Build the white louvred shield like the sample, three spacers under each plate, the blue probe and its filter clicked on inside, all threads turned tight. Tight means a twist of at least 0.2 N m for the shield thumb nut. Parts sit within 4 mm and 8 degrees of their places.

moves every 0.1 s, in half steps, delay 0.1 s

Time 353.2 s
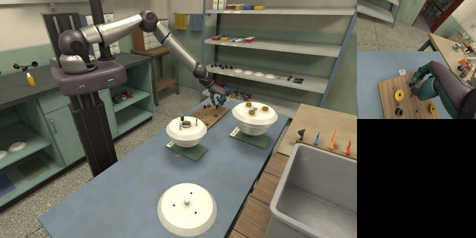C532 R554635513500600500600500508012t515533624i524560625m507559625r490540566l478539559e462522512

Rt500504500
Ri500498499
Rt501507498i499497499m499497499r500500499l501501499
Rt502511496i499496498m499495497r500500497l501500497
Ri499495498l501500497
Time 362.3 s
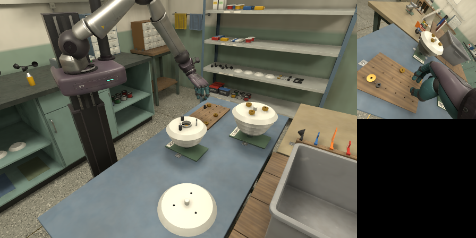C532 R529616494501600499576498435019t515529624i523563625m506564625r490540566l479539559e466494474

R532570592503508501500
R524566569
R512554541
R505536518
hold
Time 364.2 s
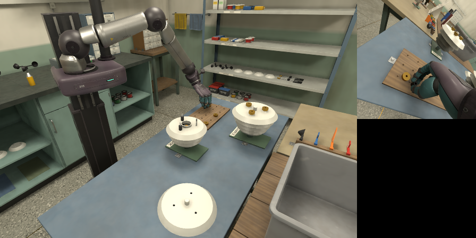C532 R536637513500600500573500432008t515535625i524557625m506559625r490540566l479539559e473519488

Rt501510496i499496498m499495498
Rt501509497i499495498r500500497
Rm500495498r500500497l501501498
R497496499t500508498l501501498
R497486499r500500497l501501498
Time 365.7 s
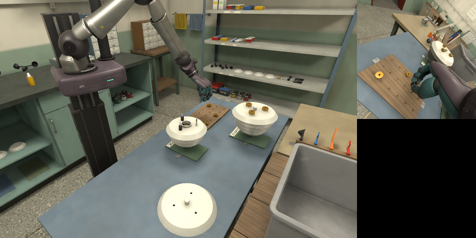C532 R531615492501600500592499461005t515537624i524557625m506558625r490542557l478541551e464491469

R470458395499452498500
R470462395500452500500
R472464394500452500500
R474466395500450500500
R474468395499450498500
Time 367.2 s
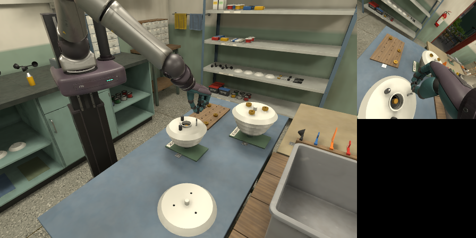C532 R516597426503600502580496560005t515537624i524557625m506558625r490542556l478542551e429488403

hold
R496508498
hold
hold
R497498499
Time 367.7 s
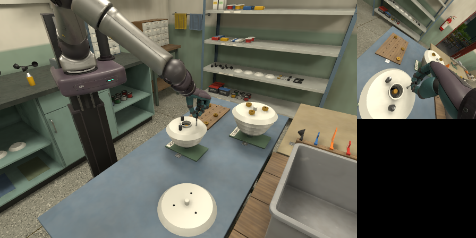C532 R515600422502600503575496566005t515537624i524557625m506558625r490542556l478542551e428492400

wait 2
R497500499499500498500
R497504499
R496510500
R496516500499500498500
R496526500
R497534499
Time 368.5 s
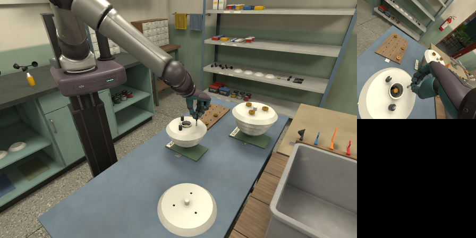C532 R515601422503600502575496566005t515537624i524557625m506558625r490542556l478542551e428493400

R497538499
R498534501
R497522502
hold
hold
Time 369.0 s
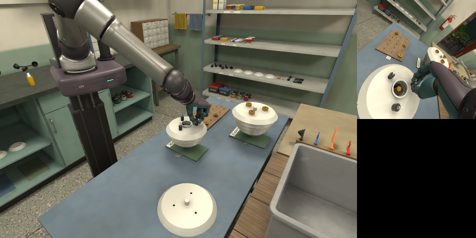C532 R515608422503600502575496566005t515537624i524557625m506558625r490542556l478542551e430498397

hold
Rt500506498i500497499m500496498r500501500
Rt500502500i500499500m500499500r500501500
Rt500499500i500501500m500501500r500499500
Rt500497500i500503500m500503500r500499500
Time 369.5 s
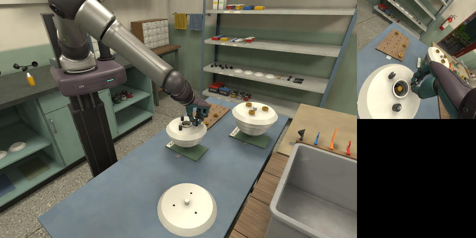C532 R515609422504600502575496566006t515536624i524557625m506558625r490543556l478542551e430498397

hold
hold
R498496501t500497500i500503500m500503500r500499502l500499501
R498486501t500497500r500499504l501497503
R498474501t500497500i500503500l501498505
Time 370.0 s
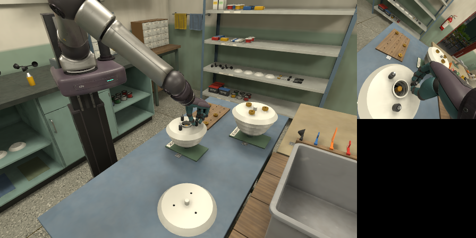C532 R515608422504600502575496566014t515533624i524561625m507562625r490541557l478541552e430498397

R497456499r500499506
R495446496500502500500t500498500m500501500
R493452479500510500500r500500504l500500502
R489466460500518500500r500500502
R485484433500530500500r500500502l500500502
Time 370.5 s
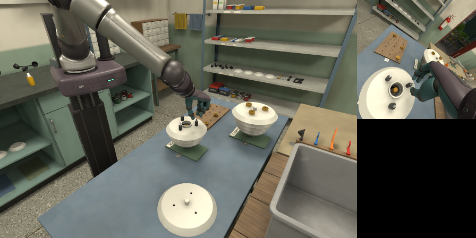C532 R515600420504600502577496564019t515530624i524564625m507564625r490540565l479539557e427492399

R483496413498538501500
R480506401499544503500l500500502
R481514398499546503500
R480518396501546502500
R480522396500546500500
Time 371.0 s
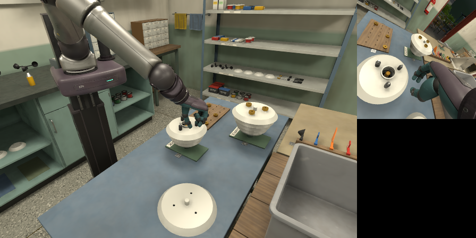C532 R512600401502600501592498539019t515530624i524564625m507564625r490540566l478539560e422490398

R479526395500546500500l501500500
R478528397498546501500
R480532396498546501500
R479536399499548503500
R480544396499548503500
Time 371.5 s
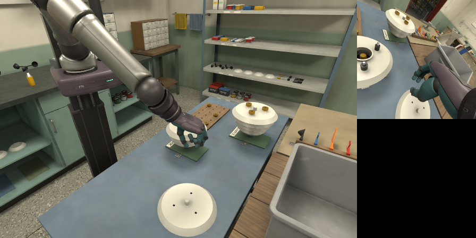C532 R508606379502600500600498506019t515530624i524564625m507564625r490540566l479539560e419493395

R480548396500548500500
R480560396500546500500
R479568399500544500500
R484578415498538501500
R486582435498530501500
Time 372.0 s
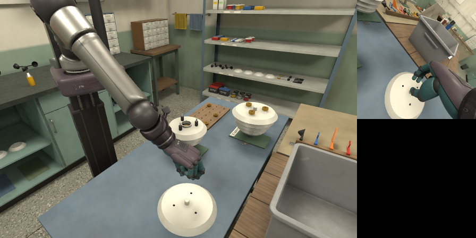C532 R504619357501600500596499472019t515530624i524564625m507564625r490540566l479539560e422501392

R490570462498518501500
R494552481
R497528495500504500500
hold
hold
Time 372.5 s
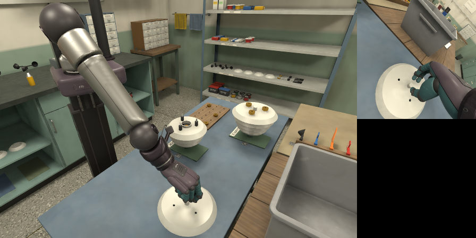C532 R502631350500600500592500462019t515530624i524564625m507564625r490540566l479539560e425513388

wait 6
R501498502
hold
hold
R498498501
hold
hold
R497508502
R497520502499498498500t500504501i500497501m500496501
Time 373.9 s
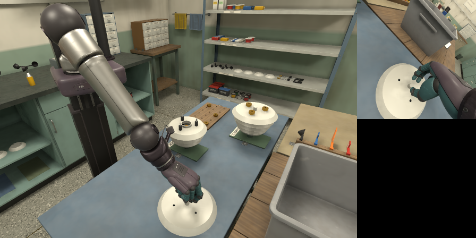C532 R503631350500600500592500462019t515530624i524564625m507564625r490540566l479539560e426513388

R497528502
R498528501t500505500i500495500m500495500
R497520499t500506500i500493500m500494500
R498510501t500506500m500499500
Rt500502499i499499499m500499499
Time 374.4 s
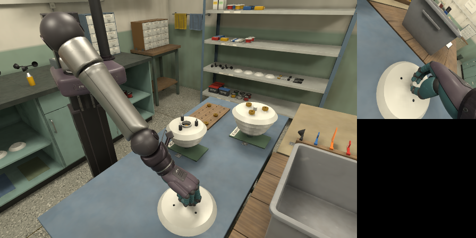C532 R502636350501600500593499463010t515534625i524559626m507559626r490540566l479539560e425518387

Rt501510496i498496498m499496497r500501499l500500499
Rt502518493i498492496m499491496r500500497l500500497
Rt503522492i498489496m499489496
R498492501r500500497l501500497
R498480501r500500497
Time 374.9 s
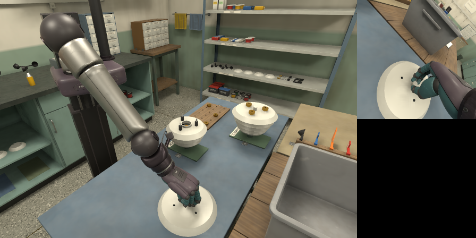C532 R502636350501600500593499462007t515536624i524557625m506558625r490540564l479539557e425518386

R498456504t502521492m500490495r500500497l501501498
R498426508500498500500r500500497l500501498
R499398522500494500500
R499382538500488500500r500501497l500500498
R499380558500482500500e488398544
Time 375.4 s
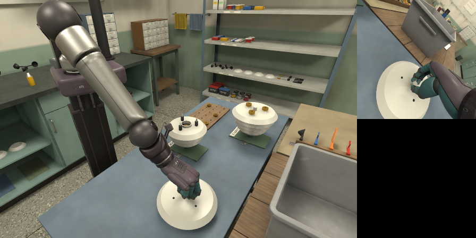C532 R502626351501600500593499463006t515536624i524557625m506558625r490540560l479540554e424509389

R500386576500476500500l500501498
R500398592500472500500
R501410606500468500500r499501499
R501424615499464498500
R502436624501462497500
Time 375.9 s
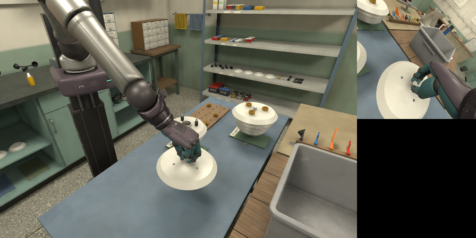C532 R503603367501600499598499480006t515536624i524557625m506558625r490541557l478541552e420489398

R502450628501460497500r500501499l500501499
R502458632502460499500
R501468635502458499500
R502478637502458499500
R501488635501458497500
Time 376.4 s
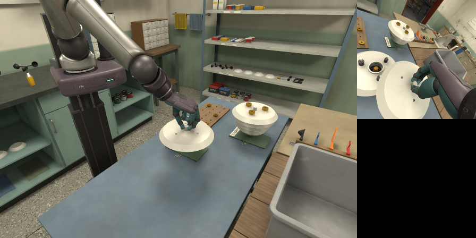C532 R504593394502600500600498508006t515536624i524557625m506558625r490542556l478542551e414479404

R502498632501460497500
R501510615501464497500
R500522588502472499500
R500530556502482499500
R498534529
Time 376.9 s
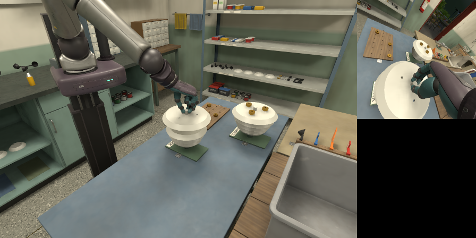C532 R505593420504600501593496535006t515536624i524557625m506558625r490542556l478542551e416480405

R497528511
hold
hold
R497500499
hold
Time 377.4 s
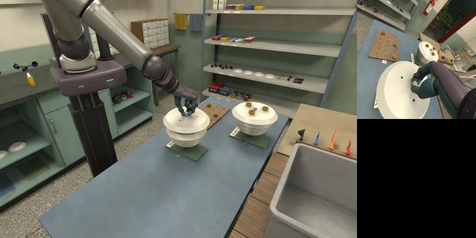C532 R505599424504600502592496539006t515536624i524557625m506558625r490542556l478542551e418484402

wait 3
R497498499t501520492r500501500
R496500498500496500500
R496504498500494500500
R496508498
R497510499
